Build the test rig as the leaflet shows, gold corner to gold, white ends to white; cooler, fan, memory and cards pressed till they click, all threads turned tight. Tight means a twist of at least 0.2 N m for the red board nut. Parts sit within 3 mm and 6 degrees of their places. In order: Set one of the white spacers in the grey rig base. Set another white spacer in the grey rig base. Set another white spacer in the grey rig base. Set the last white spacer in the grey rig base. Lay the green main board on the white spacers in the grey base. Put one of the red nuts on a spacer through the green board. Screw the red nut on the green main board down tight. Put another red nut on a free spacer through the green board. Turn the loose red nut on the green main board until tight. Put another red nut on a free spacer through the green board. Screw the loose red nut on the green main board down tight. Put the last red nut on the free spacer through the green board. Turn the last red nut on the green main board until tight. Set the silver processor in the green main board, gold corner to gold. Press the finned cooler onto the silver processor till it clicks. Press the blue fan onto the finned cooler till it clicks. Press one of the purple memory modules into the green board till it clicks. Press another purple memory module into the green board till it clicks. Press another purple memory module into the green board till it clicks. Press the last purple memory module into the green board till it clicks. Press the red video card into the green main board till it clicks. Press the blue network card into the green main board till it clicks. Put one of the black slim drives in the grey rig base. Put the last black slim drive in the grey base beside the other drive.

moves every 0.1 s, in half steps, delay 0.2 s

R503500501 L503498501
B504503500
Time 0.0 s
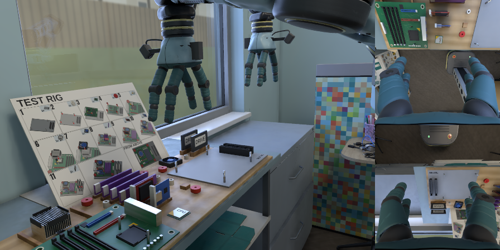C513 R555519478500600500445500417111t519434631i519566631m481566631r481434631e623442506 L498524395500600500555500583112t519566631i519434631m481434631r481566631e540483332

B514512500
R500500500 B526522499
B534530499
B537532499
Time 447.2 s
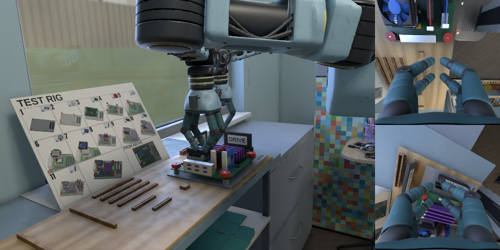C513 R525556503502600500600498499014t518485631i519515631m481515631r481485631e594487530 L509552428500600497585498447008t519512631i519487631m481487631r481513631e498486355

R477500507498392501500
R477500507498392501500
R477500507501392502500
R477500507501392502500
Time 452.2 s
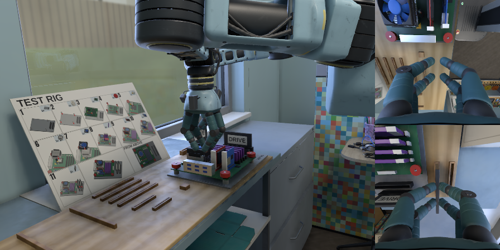C513 R507555508500600500417500555000t518492630i519508630m481508631r481492630e582491522 L509552428500600497585498447008t519512631i519487631m481487631r481513631e498485355

R546426475500568500500
R559458469500588500500
R567482463500600500500
R569494463500606500500
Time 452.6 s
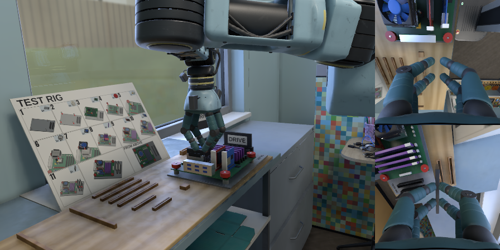C513 R513542505499600501439499579000t518492630i519508630m481508631r481492630e587484525 L509552428500600497585498447008t519512631i519487631m481487631r481513631e498485355

R571498462502606499500
R571500462502606499500
R571504462502606499500e530484516
R567510463502604499500
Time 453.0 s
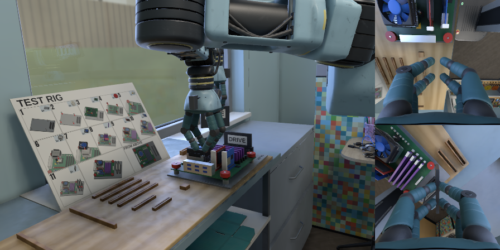C513 R524541498500600502494498600000t518492630i519508630m481508631r481492630e594482529 L509552428500600497585498447008t519512631i519487631m481487631r481513631e498485355

R558538467502592499500
R548566474499572498500
R530574483499544498500
R516564491
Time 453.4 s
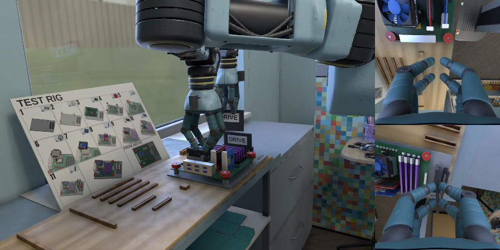C513 R533546493501600503545497589000t518492630i519508630m481508631r481492630e597481532 L509552428500600497585498447008t519512631i519487631m481487631r481513631e498485355

R507540497500508500500
hold
hold
hold
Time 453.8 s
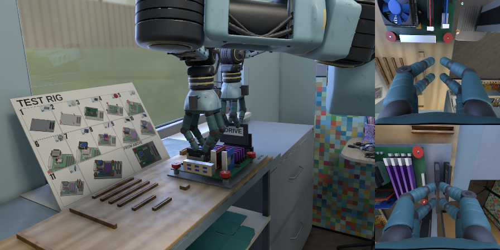C513 R535555492502600503554497584000t518492630i519508630m481508631r481492630e597485532 L509552428500600497585498447008t519512631i519487631m481487631r481513631e498485355

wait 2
R502502499
R502506499498500501500
R502510499
R502512499
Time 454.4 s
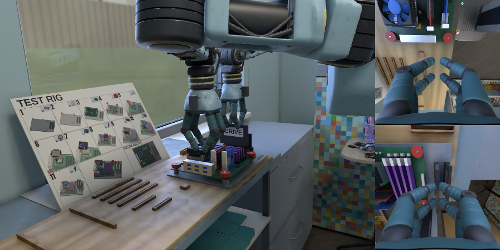C513 R535555492501600502554497584000t518492630i519508630m481508631r481492630e597485532 L509552428500600497585498447008t519512631i519487631m481487631r481513631e498485355

R502514499498498501500
R502514499
R502512499
R502512499
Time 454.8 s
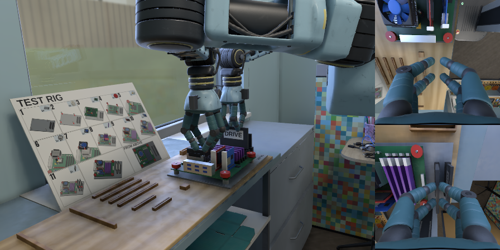C513 R535558492501600501553498585000t518492630i519508630m481508631r481492630e597486532 L509552428500600497585498447008t519512631i519487631m481487631r481513631e498485355

R502512499
R502514499
R502514499t500521488m500465474
R502514499
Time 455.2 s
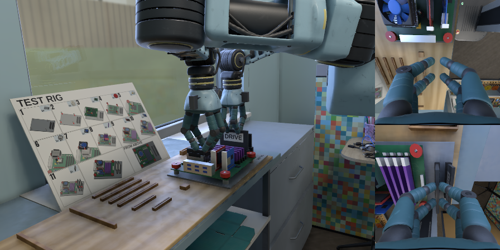C513 R535560492501600501553498585000t518492630i519508630m481508631r481492630e597487532 L509552428500600497585498447008t519512631i519487631m481487631r481513631e498485355

R502514499
R502514499
R502512499
R502510499
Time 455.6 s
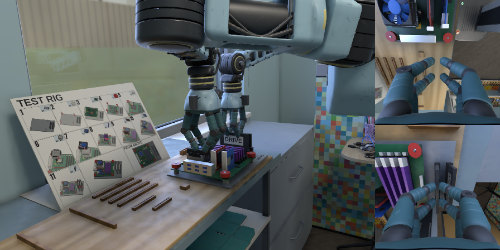C513 R535562492501600501553498585000t518492630i519508630m481508631r481492630e596489532 L509552428500600497585498447008t519512631i519487631m481487631r481513631e498485355

hold
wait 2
R502502499t500511495i500481490m500480489r500520489
Rt500499500i500500501m500501500r500501500
Rt500498500i500502500m500502500r500498500
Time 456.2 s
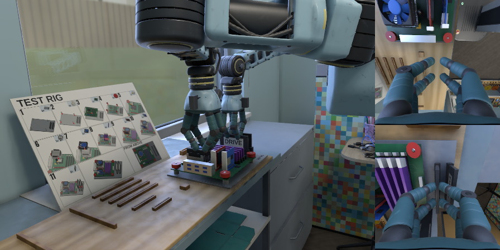C513 R535564492501600501553498585001t518491630i519509631m481509631r481491631e596489532 L509552428500600497585498447008t519512631i519487631m481487631r481513631e498485355

Rt500498500i500502500m500502500r500498500
Ri500501499
hold
hold
hold
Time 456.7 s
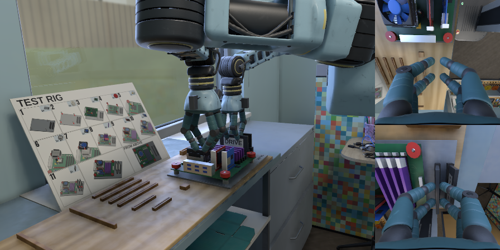C513 R535564492501600501553498585006t518489630i519511630m481511631r481489631e596489532 L509552428500600497585498447008t519512631i519487631m481487631r481513631e498485355

R503486501
R504470500t500494500i500506500m500507500r500494500
R514442503t500484501i500516501m500516500r500484500
R529418507m500516500e533460512
R544404512498500501500t500489501r500488500e551458518
R554404515i500506500e563460521
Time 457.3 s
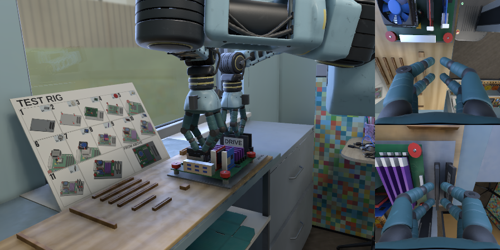C513 R536558492501600501553499585023t518480631i519519631m481519631r481481631e599486533 L508552428500600497585498447008t519512631i519487631m481487631r481513631e498485355

R549422514498500501500t500498500e557470517
R539442510
R524466505
hold
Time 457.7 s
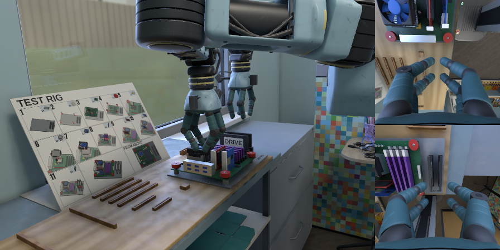C513 R544544494499600500553500585039t518472631i519528631m481528631r481472631e608480536 L509552428500600497585498447008t519512631i519487631m481487631r481513631e498485355

R504494500500500500500
hold
hold
hold
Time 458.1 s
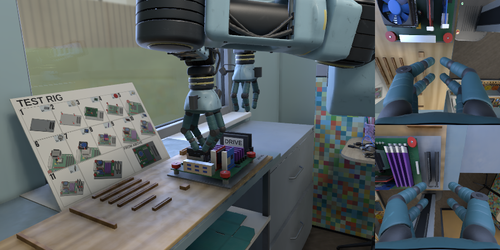C513 R545541495500600500553500585039t518472631i519528631m481528631r481472631e610479536 L509552428500600497585498447008t519512631i519487631m481487631r481513631e498485355

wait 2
L501484487t500513500i500488500m500488500r500512499
L502466473t500516500i500485500m500485500r500515499
L504446457m500486500
L505436450i500492500r500508500
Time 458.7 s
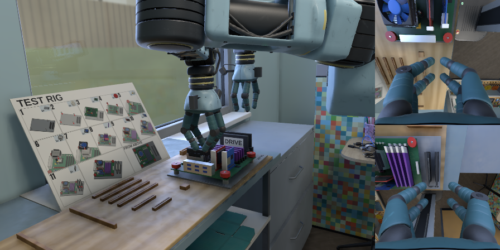C513 R545541495500600500553500585039t519472631i519528631m481528631r481472631e610479536 L508551427500600497585498447018t519518631i519483631m481483631r481517631e499485353

L504440453
L503448460
L503468475
hold
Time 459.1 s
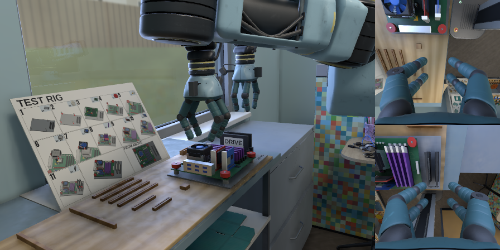C513 R545541495500600500553500585039t519472631i519528631m481528631r481472631e610479536 L509541420500600498585499447039t519528631i519473631m481472631r481527631e502484344

L502494495
hold
hold
hold
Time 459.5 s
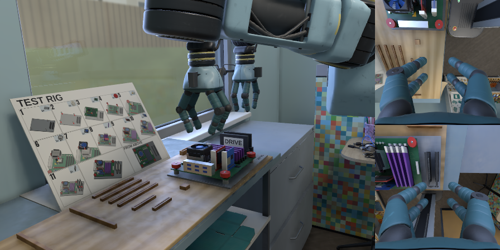C513 R545541495500600500553500585039t518472631i519528631m481528631r481472631e610479536 L509538417500600497585498447039t519528631i519472631m481472631r481527631e503483343

hold
hold
hold
hold
